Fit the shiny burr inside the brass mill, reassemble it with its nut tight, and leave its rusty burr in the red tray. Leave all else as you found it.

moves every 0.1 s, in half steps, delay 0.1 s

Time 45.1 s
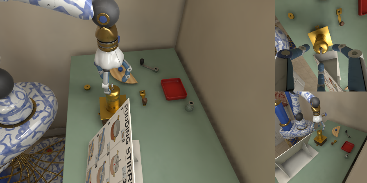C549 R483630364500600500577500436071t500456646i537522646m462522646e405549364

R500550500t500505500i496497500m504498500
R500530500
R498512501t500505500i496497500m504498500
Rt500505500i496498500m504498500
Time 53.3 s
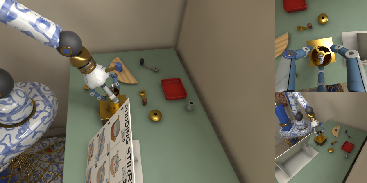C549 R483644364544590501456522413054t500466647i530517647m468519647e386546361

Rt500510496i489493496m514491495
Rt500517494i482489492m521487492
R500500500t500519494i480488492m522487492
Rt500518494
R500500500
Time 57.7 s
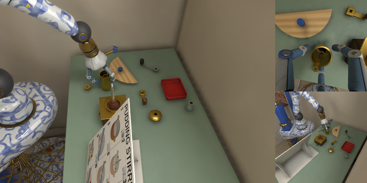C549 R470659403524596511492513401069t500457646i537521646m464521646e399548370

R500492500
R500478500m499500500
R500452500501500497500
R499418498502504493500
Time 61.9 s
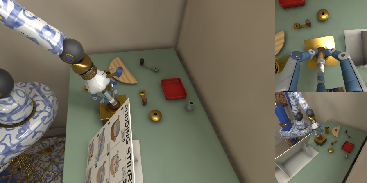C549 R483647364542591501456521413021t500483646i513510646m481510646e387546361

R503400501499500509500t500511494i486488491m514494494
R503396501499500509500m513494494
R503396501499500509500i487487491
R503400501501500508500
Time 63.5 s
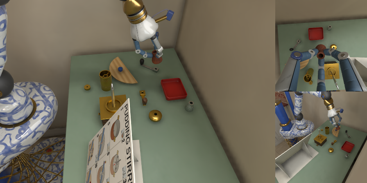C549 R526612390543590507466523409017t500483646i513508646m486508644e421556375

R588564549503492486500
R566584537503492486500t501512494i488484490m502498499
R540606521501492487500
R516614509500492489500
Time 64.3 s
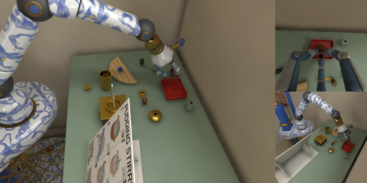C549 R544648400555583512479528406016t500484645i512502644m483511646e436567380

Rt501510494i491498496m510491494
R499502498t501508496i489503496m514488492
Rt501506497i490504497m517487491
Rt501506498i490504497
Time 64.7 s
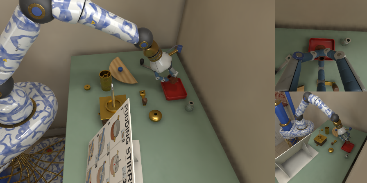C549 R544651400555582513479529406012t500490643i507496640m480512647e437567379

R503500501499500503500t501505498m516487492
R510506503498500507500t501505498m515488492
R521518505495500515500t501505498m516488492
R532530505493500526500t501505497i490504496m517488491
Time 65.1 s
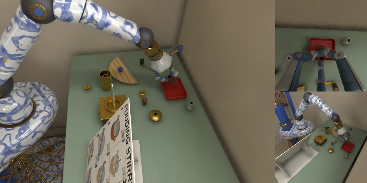C549 R546653400550586512478526406012t500490643i507496641m479512647e440571380

R533540507492500533500t501504497
R523548504492500535500t501504498
R510544503494500528500t501504498i489505496
R503532501497500519500t501504498
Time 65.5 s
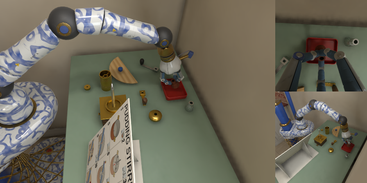C549 R551661401530595507473516405012t500490643i507496641m479512647e454590383

R500522500497500510500t501504498
R500518500t501504498i489506496
R500520500t500502499i495501498m510493496
R499516498t500501499i499501500m500499500
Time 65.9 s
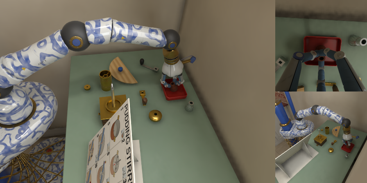C549 R551665402525597505473512405012t500489644i507495640m480512646e457595383

Rt500500499i500502501m498501501
Rt500500499i501503501m497502501
Rt500499500i502504501m497502501
Rt500498500i502504501m497502500
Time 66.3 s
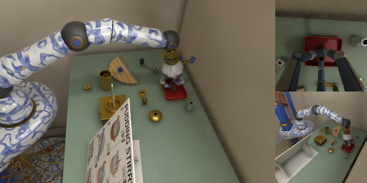C549 R551666401524597505472512405018t500487643i510494640m477514647e457595383

Rt500489502i512511504m494503500
Rt500482503i520516505m491504499
Rt500486502i522519504m491504499
Ri509514502m497501499
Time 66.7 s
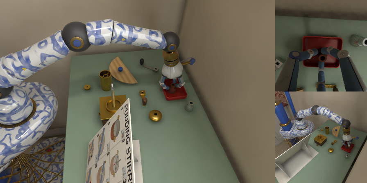C549 R551667401524597505472512405044t500472646i526508645m470518647e457595383

Rt500498500i501507501m502499500
R500488500i496502501
R500474500
R500446500499502498500m503498500
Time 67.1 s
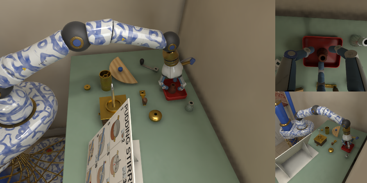C549 R551665401524597505472512405047t500470646i527516646m471517647e456594383

R500420500500504496500t500500501m503498500
R502412493501504491500
R505424481502506484500
R520446451503508480500
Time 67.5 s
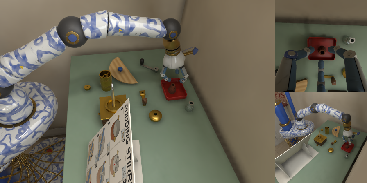C549 R551648399531595505470515406044t500470647i526515647m474515647e452586382

R531468421501510476500
R540492400503512475500
R542508398505512474500
R532530423503508475500
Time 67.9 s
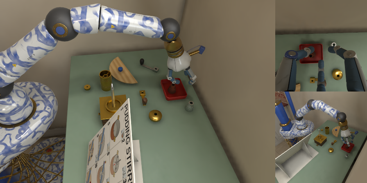C549 R560645381548588505466523409044t500470647i526515647m474515647e450580375

R517552455503506480500
R506554483502506484500
R502542495502504489500
R500526500
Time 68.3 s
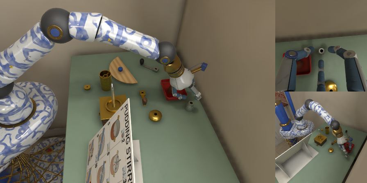C549 R562654375558581504466529411044t500470647i526515647m474515647e449579372

hold
hold
hold
R503504501500500504500
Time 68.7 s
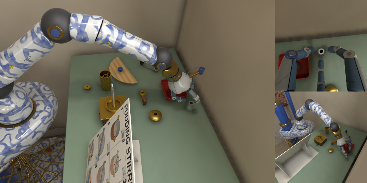C549 R562656375559581504466529411044t500470647i526515647m474515647e449579372

R506512500499500513500
R513524501498502522500
R517534500498502529500
R513544501499500524500
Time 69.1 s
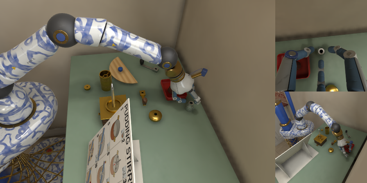C549 R564659375549587503462524411044t500470647i526515647m474515647e456589373

R506546500499500513500t500504500i497498500m502499500
R501536502500500504500t500506500i496497500m504498500
R500522500t500506500i496497500
R500512500t500506500i495497500m504498500
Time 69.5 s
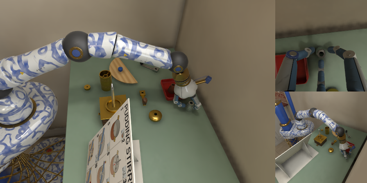C549 R565668375541591502460520411036t500475647i523513647m477514647e460597372

Rt500506500i495498500m504498500
Rt500506500i495498500m504497500
Rt500506500i495497500m504497500
Rt500501500i495497500m500499500
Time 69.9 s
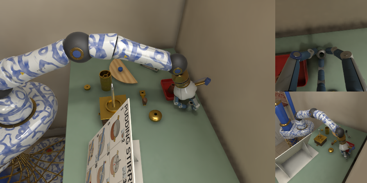C549 R565669375541591502460520411027t500481647i519511647m480512647e460597373

Rt500504498i496498498m504498498
Rt500509496i490494495m510494495
Rt500511495i489493493m513493494
Rt500507497i493496496m508496497
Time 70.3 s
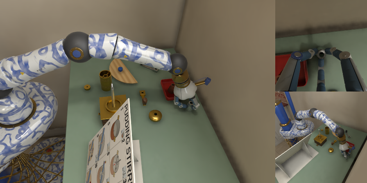C549 R565669375541591502460520411023t500483647i517510647m481511646e460597373

R500502500t500505498m506497498
hold
hold
R500490500
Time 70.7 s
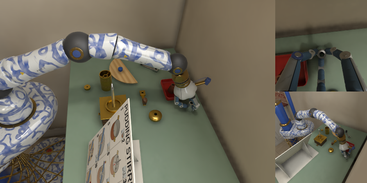C549 R565668375541591502460520411023t500483646i518510646m482510646e460597372

R498474501
R496450500t500505498i493495497
R489430498t500507497i494494497m504498498
R482408498500500496500t500508497i494493497m504498499
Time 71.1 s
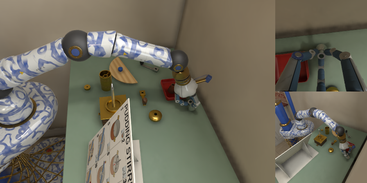C549 R565662375541591502460520411018t500484646i515510645m485509645e458593372

R475392497t500508496i493492496m505497498
R471384496500500496500t500509496i491491495m506496497
R468384495i490490494m507496496
R457386495t500510495i489489493m508495496e457442489
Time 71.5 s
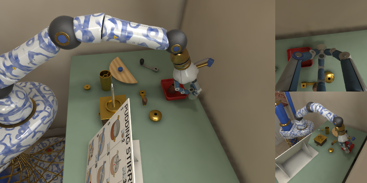C549 R559639374544590503461522411017t500485646i514510646m486509645e450580372

R444396494
R425408491500502506500t500512494i488488492m510495495
R409426488500502511500
R396446487500502515500
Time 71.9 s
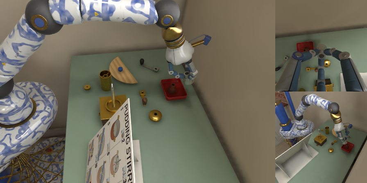C549 R546618372542591503460521411017t500485646i515509645m486508644e437566370

R387462486498502518500
R383478486499502520500
R382490484500502522500
R383496486500502522500t500513494i488487492m508494496
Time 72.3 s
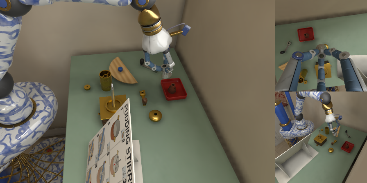C549 R522612369532595502457516411016t500485646i515509645m486509644e419554369

R383498486498504522500
R383500486498504522500
R387500486500502522500
R403504489500502522500
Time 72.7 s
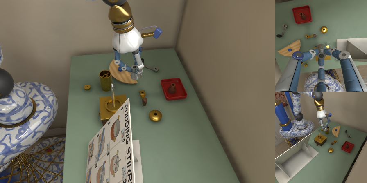C549 R494611366517599501453508412016t500484646i515509645m487508645e403548365

R428510492500502517500
R460518496499502513500
R484520498499500509500
R497514499
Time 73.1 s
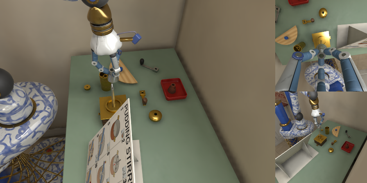C549 R483614365508600500451504413016t500484646i515509645m487508645e398547364

hold
Rt501514493i487487491m507495497
hold
R500502500
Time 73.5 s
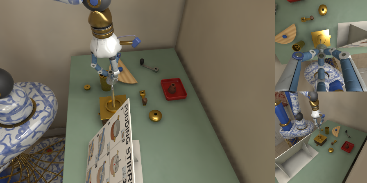C549 R483615364507600500452504413016t500484646i515509645m486508645e398547364

R498512501
R498524501
R500536500
R499546498
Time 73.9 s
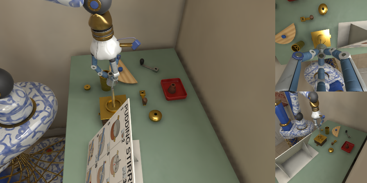C549 R483620364507600500452503413016t500485646i515509645m486508645e399547364

R499550498
R500550500501500497500t501514493i487486491m506495497
R498554501501500487500
R496558500499500475500
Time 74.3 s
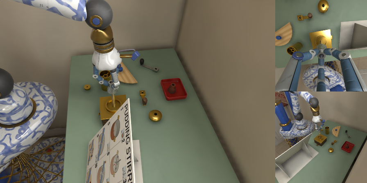C549 R483630364508600500452504413016t500484646i515508645m486508645e399547364

R496566500499500464500
R496572500500500461500t501514493m505496498
R497568499501500465500
R500554500501500474500
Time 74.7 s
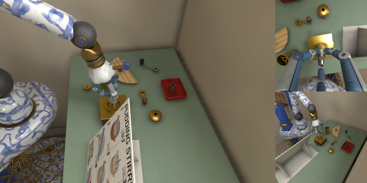C549 R482646364534594500454517413019t500484647i516508646m484508645e392546362

R500540500500500485500
R500526500t501514492m510495496
R502514499
hold
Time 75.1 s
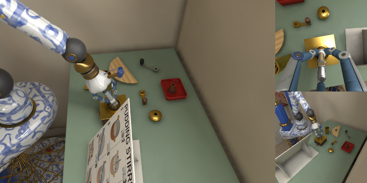C549 R482652364540592501455520413020t500484646i516507646m483509646e393546363

hold
Rt501511495i489491493m508496497
Rt500504498i496497498m503498499
Rt500499500i501500500m499500500
R502500499t500499500i501500500m499501500
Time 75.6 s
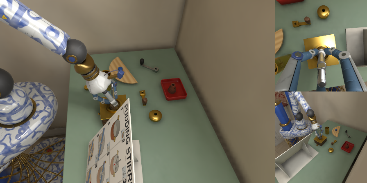C549 R482652364540592501455520413021t500483647i517508646m482509646e393546363

Rt500498500i502500500m498501500
Rt500498500i502501500m498502500
R500498500t500493500i505503500m494504501
Rt500489500i508506500m491506501
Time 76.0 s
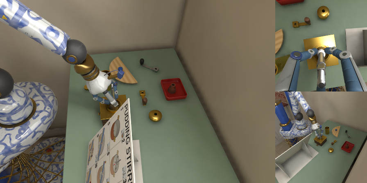C549 R483652364540592501455520413028t500479647i519509646m480511646e393546363

Rm493504500
Rm497502500
hold
R500496500
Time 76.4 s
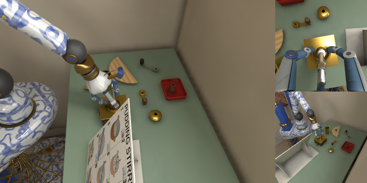C549 R483652364540592501455520413044t500470647i526514646m474515646e393546363

R500480500
R500458500
R500430500
R501408502
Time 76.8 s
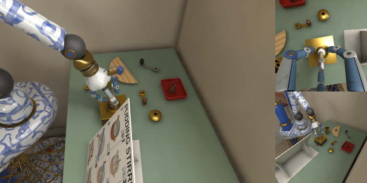C549 R483641364540591501456520413044t500470647i526515646m474515646e387546361

R500398500
R500396500
R500400500500496500500
R498410507502492499500t500496500i503502500m497502500
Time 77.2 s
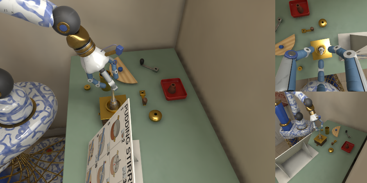C549 R482622364541591501456520412044t500470647i526515646m474515646e379546358

R492436524502486499500t500490500i508505500m492505500
R481464550504482499500t500487500i511507500m489507500
R468490583504480499500
R457508605504478499500
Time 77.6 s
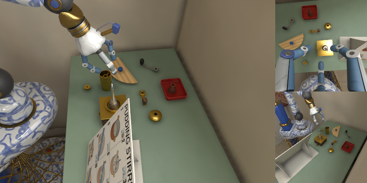C549 R477613378541591509469523408068t500457647i536521647m464521647e374546357

R455522616506474498500
R456538612505474496500
R462562594503476497500
R471584569500478496500
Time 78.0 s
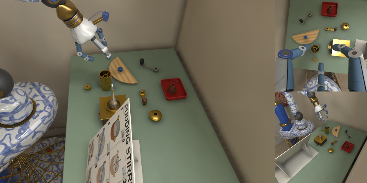C549 R469623399541589517487525404071t500456647i538522646m463522646e371547356

R485602538499482496500
R494602513497486499500
R498578501497492499500
R499548498499496498500
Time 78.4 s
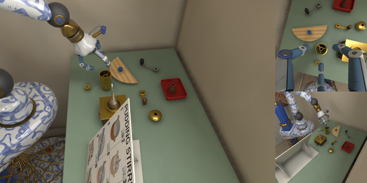C549 R467641402541589519495523403071t500456647i538522646m463522646e378546359

R500520500
R500506500500498500500
R500500500
hold
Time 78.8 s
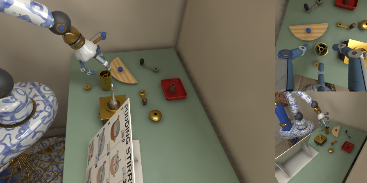C549 R467643402541589519497523403071t500456647i538522646m463522646e379546360

R502502499499500503500
R504506500495500510500
R508510503492500518500
R510516505486500529500
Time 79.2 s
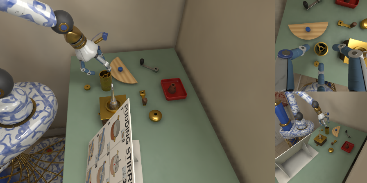C549 R468644402535592517495520402071t500456647i538522646m463522646e383546362

R513522506482500537500
R516526507482500541500
R515530505483500539500
R510540505488500529500
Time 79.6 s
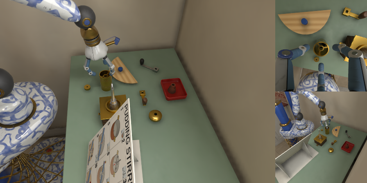C549 R470649403508600504492505400071t500456647i538522646m463522646e401548371

R507544502492500518500t500504500i497498500m503498500
R502536499t500505500i496498500m504497500
R500524500t500505500i496498500
R498512501t500505500i496498500m504498500
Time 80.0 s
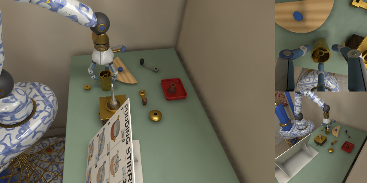C549 R471657403499600500492500400063t500461647i535520647m466520647e409551375

Rt500505500i496498500m504498500
Rt500505500i496498500m504498500
R500500500t500505500i496497500m504498500
Rt500505500i496497500m504498500
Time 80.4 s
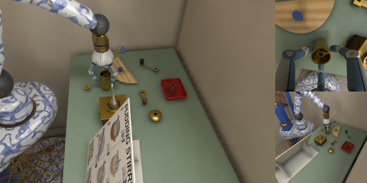C549 R470658403500600501492500400054t500466647i530518647m470517646e409551376

Rt500500499i496497500m504498500
Rt500499500i501500500m504498500
Ri501500500m501499500
Rt500508498i493496498m506497498
Rt500514496i484491495m514492495
Rt500519493i477487490m521488490
Rt500518494
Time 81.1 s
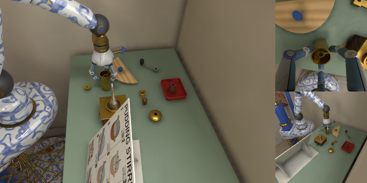C549 R470658403500600501492500400047t500468646i528517646m474515646e409551376

Ri479487491
Rm520489491
R500496500
R500482500
R500462500500502500500
R500440500500506500500
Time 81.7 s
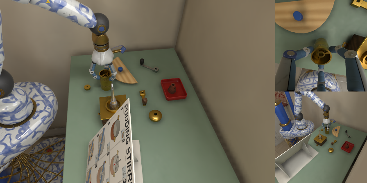C549 R470653403500600501490501400047t500468646i528517646m474515646e407550375

R502416499500508500500
R502392499500512500500
R501376497500514500500
R501372497498516501500
